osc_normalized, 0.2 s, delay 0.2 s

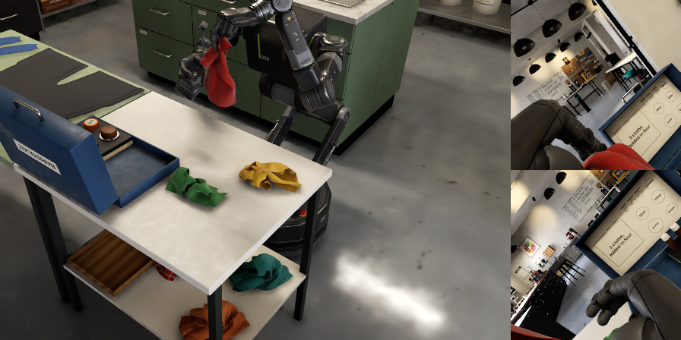R 503 -37 250, 47 88 -4, 88 -47 0, 36, tips 15 21 124, 24 73 125, 6 72 125, -10 40 66, -22 39 60. L 561 91 417, 52 -24 -82, -74 34 -57, 0, tips 14 -35 125, 24 -49 125, 7 -51 126, -10 -43 56, -22 -42 51. Base. Camera 1643 998 1044, -65 -45 -61, -59 81 3

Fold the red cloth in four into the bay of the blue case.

[0.042, 0.074, 0.003, -0.001, 0.000, -0.021, 0.25, 0.000, 0.000, 0.000, 0.000, 0.000, 0.000, 0.000, 0.000, 0.000, 0.000, 0.000, 0.000, 0.000, 0.000, 0.000, 0.000, 0.000, 0.000, 0.000, 0.000, 0.000, 1.00, 0.000, 0.000, 0.000, 0.000, 0.000, 0.000, 0.000, 0.000, 0.000, 0.000, 0.000, 0.000, 0.000, 0.000, 0.000, 0.000, 0.000, 0.000]
